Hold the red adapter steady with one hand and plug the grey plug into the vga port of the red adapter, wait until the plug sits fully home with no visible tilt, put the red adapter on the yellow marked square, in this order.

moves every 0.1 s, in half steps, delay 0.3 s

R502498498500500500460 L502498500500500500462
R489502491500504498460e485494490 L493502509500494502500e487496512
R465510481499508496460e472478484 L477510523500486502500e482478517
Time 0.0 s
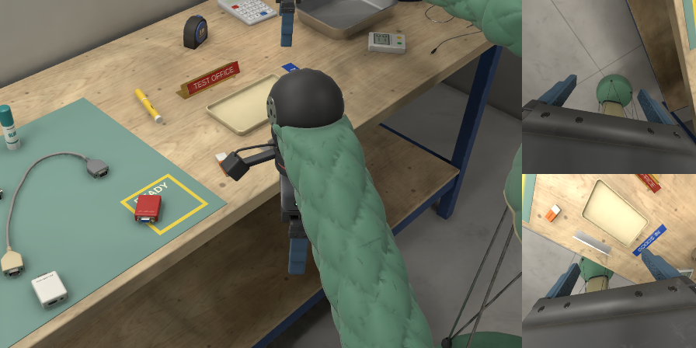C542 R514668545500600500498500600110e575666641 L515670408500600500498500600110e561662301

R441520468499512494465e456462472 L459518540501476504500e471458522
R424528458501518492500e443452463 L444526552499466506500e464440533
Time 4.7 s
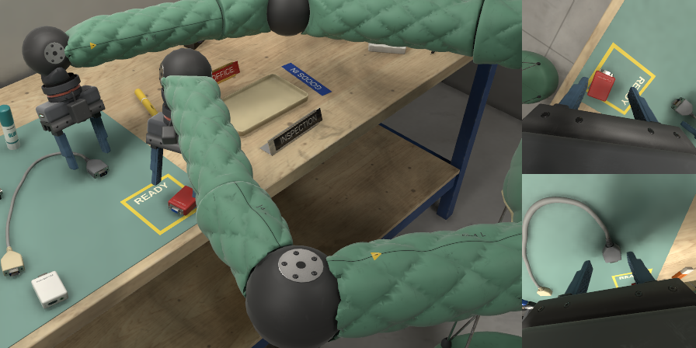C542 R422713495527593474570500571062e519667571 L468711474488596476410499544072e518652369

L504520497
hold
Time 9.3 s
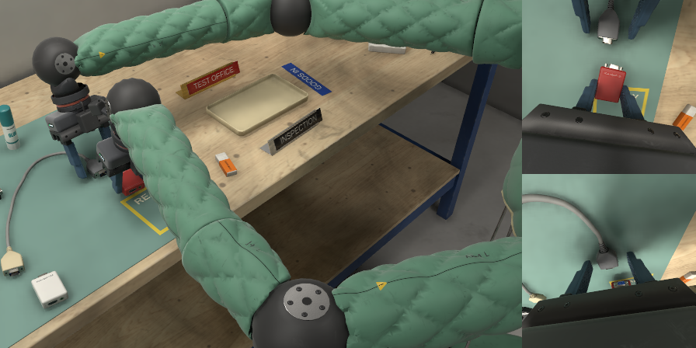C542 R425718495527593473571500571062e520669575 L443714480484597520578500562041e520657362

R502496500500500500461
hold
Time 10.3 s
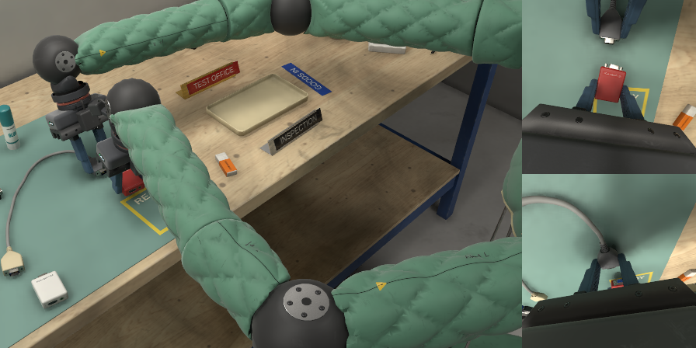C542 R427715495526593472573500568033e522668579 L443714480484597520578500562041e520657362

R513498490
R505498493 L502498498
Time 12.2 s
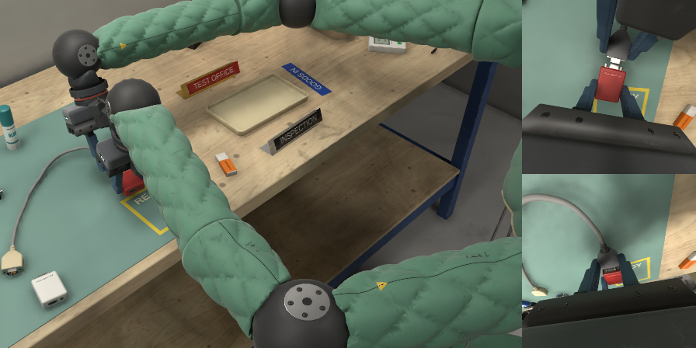C542 R434713491523592470580500561033e524669583 L443714480484597520578500562041e520657362

R509496489 L498496502
R510496486 L497496505
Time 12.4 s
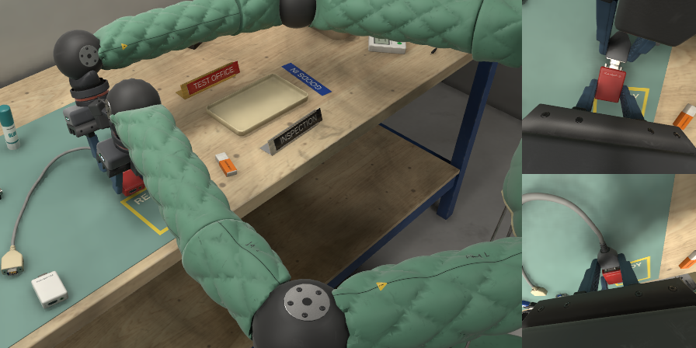C542 R434713491523593470580500560033e524669583 L443714480484597520578500562041e520657362

R512498484
R514496484 L495496507
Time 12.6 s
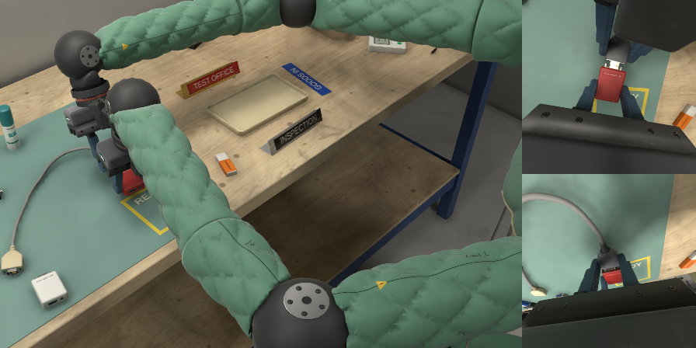C542 R435713491523593470580500560033e524669584 L443714480484597520579500562041e520657362

R512496484
hold
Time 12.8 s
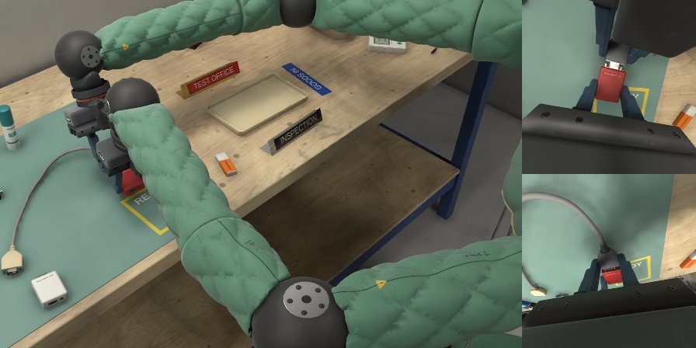C542 R435713491522593471580500560033e524669583 L443714480485597519578500562041e520657363

hold
R512498484
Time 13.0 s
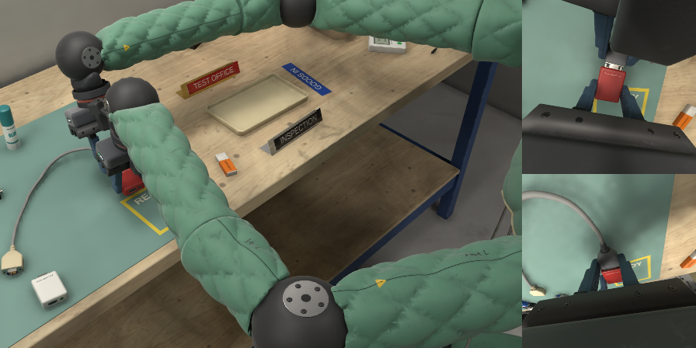C542 R435713491522593471580500560033e524668584 L443714481485597519579500562041e520657363

hold
hold
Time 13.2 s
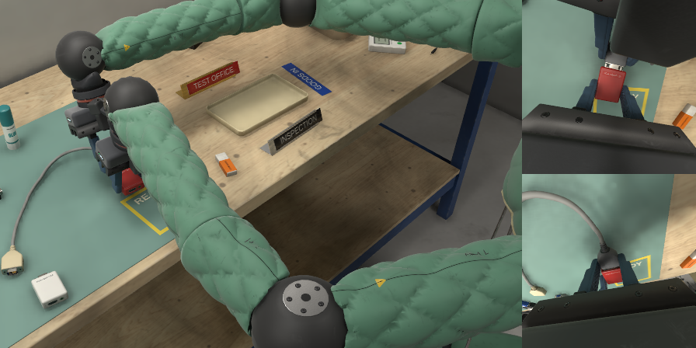C542 R435713490522593471580500560033e524668584 L443714480485597519579500562041e520657363

R511498488 L497496505
R507496491 L500496502
R505498493 L502496500
R503498495 L504498497
R502498498
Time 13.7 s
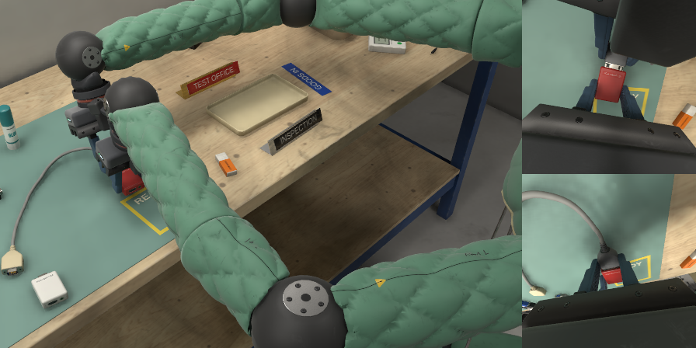C542 R435713490522593471580500560033e524669583 L443714480485597519579500562041e520657363

L504496497
R502496500
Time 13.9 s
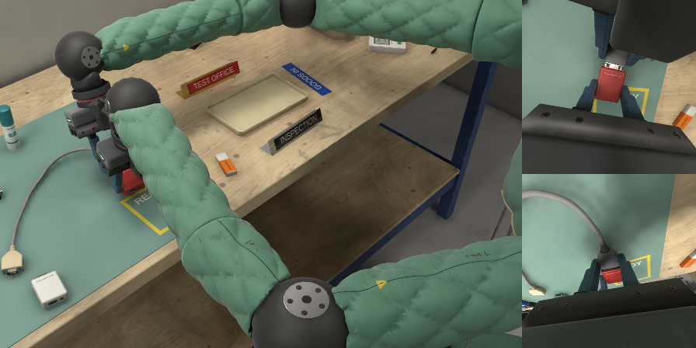C542 R435713490523593470580500561033e524669583 L443714480484597520578500562041e520657362

hold
hold
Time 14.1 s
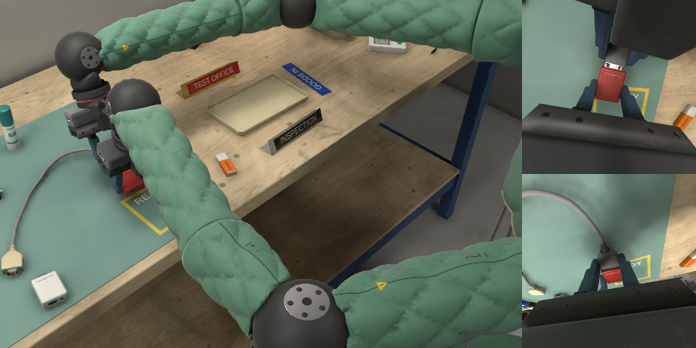C542 R435713490524592470579500561033e524669583 L443714480484597520578500562041e520657362

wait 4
R500496500500500502521
hold
hold
L501496496
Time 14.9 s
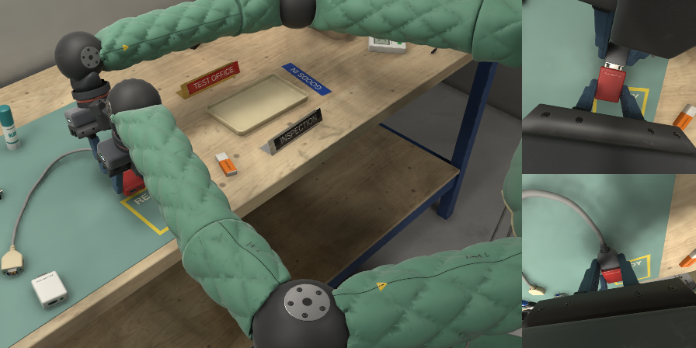C542 R435713490524592470579500561033e524669583 L443714480484597520578500562041e520657362

hold
hold
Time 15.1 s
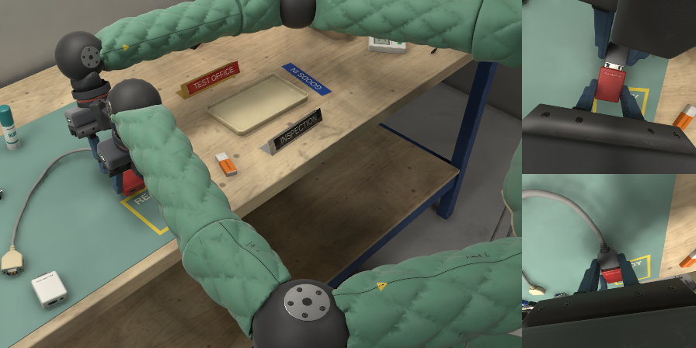C542 R435713490523592470579500561053e524669583 L443714480484597520578500562041e520657362

R502484500
R499460506
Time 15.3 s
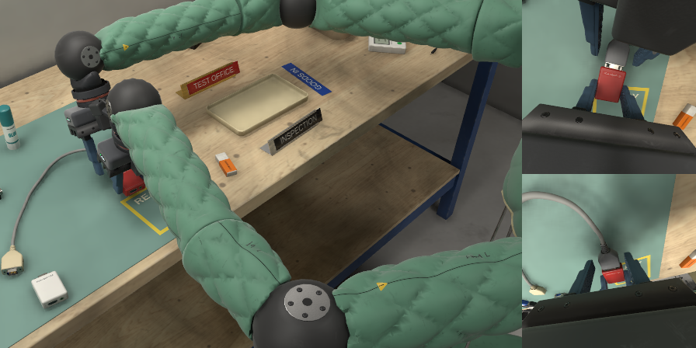C542 R435713490523592470579500561054e524669583 L443714480484597520578500562041e520657362

R497434521
R498418543
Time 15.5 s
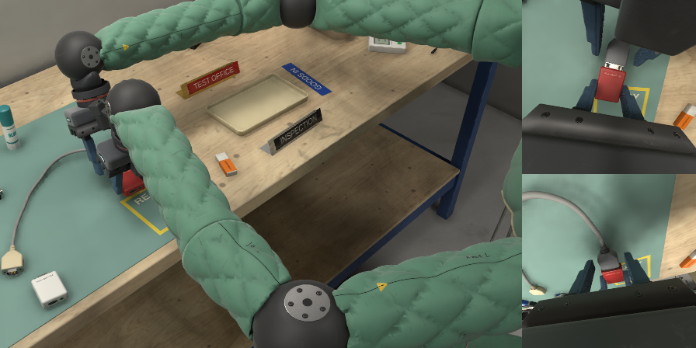C542 R435713490523592470579500561054e524669584 L443714480484597520578500562041e520657362

R500422563 L515496494500502500500
R502426576 L539496487500506500500
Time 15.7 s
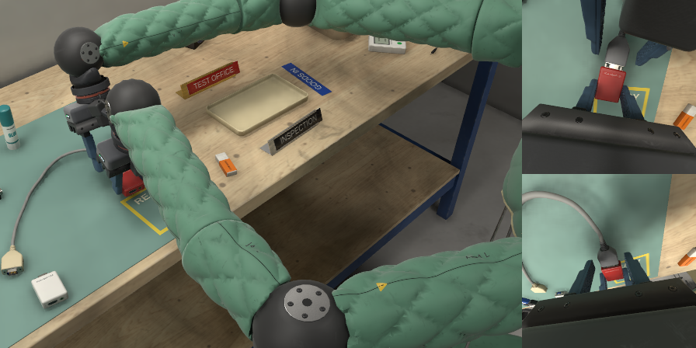C542 R434708492523592470579500561054e524666584 L443714480484597520578500562041e520657362

R505438582 L558500478500510500500
R505440584e511474525 L569506473502512500500
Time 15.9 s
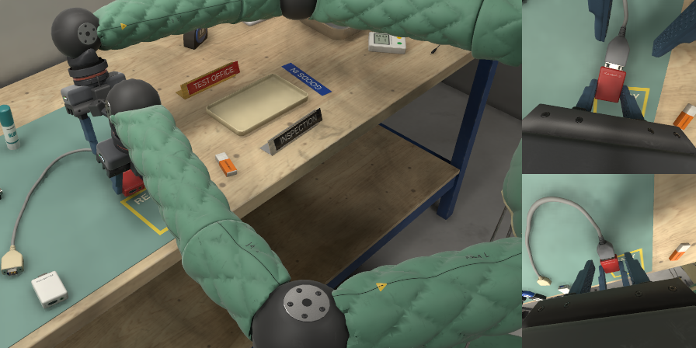C542 R434699497523593470580500561054e526662588 L443714480484597520578500562041e520657361

R505446578 L561514476502510500500
R503456564 L540520484500506500500
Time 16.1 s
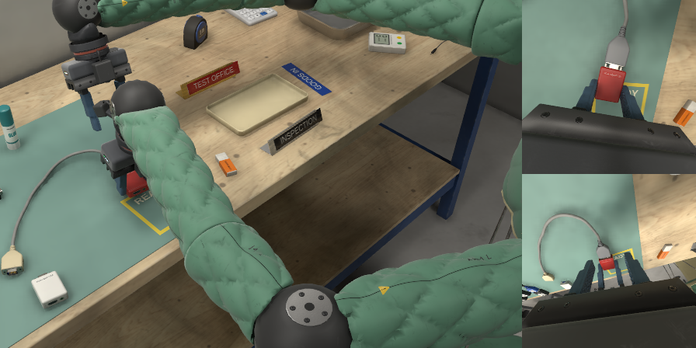C542 R434692506523592470579500561054e528659592 L448714478484597520580501560041e522658356

R503472540 L519518493
R503488520 L508510497
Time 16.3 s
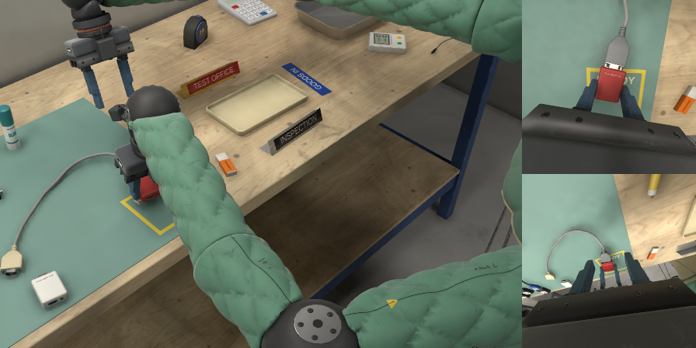C542 R434686515523593469580501561054e531656597 L455715475485597522583500556041e524659351

hold
R503496495
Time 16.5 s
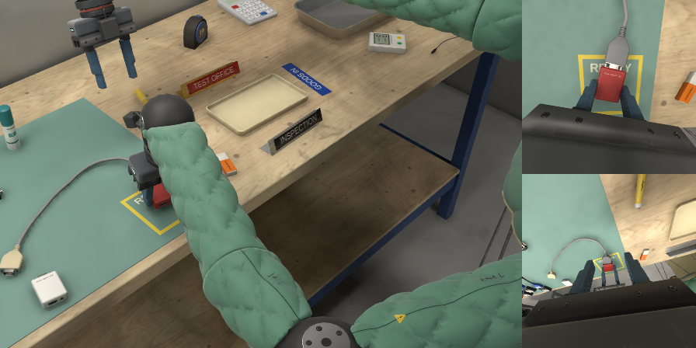C542 R435682522523592469580501561054e532654599 L459718474485597521584501555041e525660350

hold
hold
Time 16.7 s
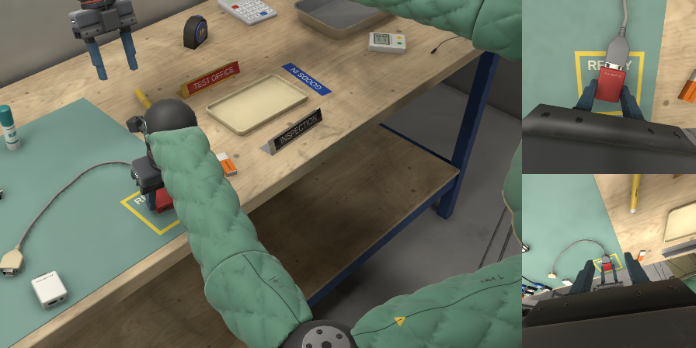C542 R434682523523592469580500561054e532654599 L459719474486597521584500555041e525660350

hold
L502496500500502500521
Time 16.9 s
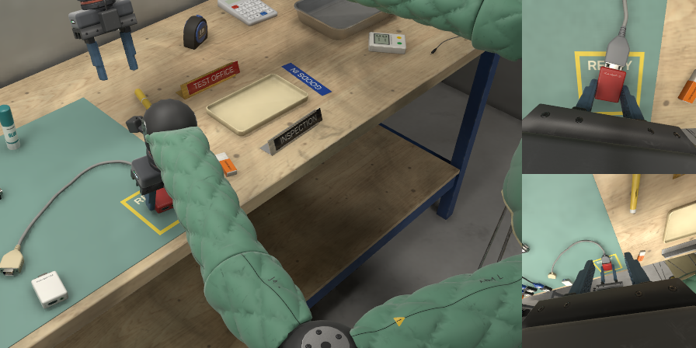C542 R435682523523592470579500561054e532654599 L459719474486597521584500555041e525660350

hold
hold
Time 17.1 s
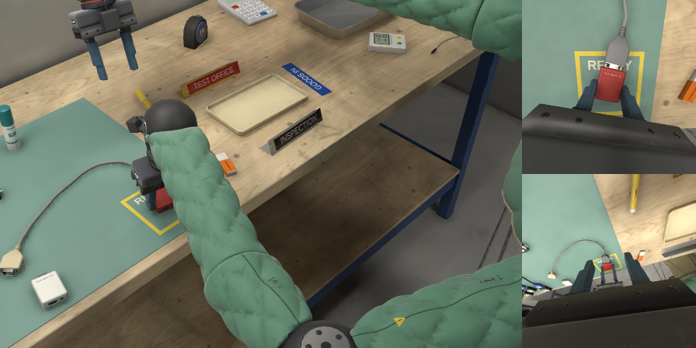C542 R435682523523592470579500561054e532654599 L459719474486597521584500555041e525660350

L502498498
L502494498e495502511
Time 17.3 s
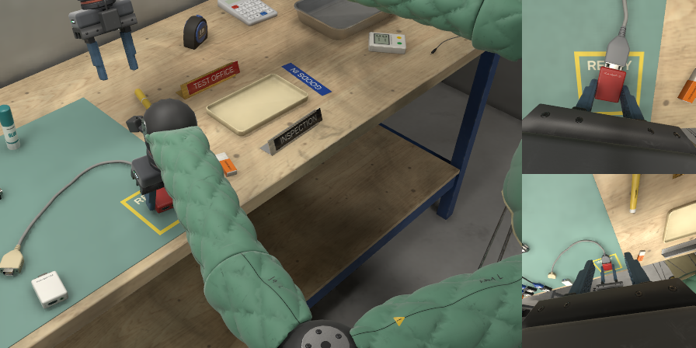C542 R435682523523592470579500561054e532654599 L459719475486597521584500554051e525660350

L503474495e497490506
L507450489
